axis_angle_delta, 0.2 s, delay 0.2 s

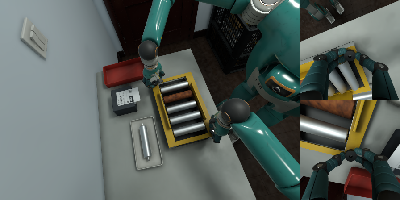R 477 -342 873, -1 1 -100, 100 0 -1, 20, tips 0 -18 145, 12 18 146, -12 19 146. L 399 2 877, 1 1 -100, 68 74 1, 20, tips 0 20 146, 12 -16 146, -12 -18 147. Base. Camera 634 30 1547, -12 -41 -90, -84 52 -13

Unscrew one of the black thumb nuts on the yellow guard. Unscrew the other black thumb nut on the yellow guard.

right position: 0.1 -0.1 0.0; rotation: -0.47 0.58 -0.67 0.1; gripper: 3.0; thumb: 0.0 -0.7 0.0; index: 0.0 0.7 0.0; middle: 0.0 0.7 0.0
left position: 0.0 -0.1 0.1; rotation: -0.96 0.28 -0.03 0.4; gripper: 3.1; thumb: 0.0 0.7 0.0; index: 0.0 -0.7 0.0; middle: 0.0 -0.7 0.0
base: 0.0 0.0 0.0
